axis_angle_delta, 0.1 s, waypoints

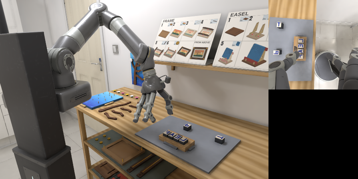R 242 -405 183, -16 -35 -92, -94 32 4, 90, tips 0 -58 176, 30 122 159, 0 55 178, -30 125 157. Camera -496 -721 555, 82 50 -30, 50 -86 -6

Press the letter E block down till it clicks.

done
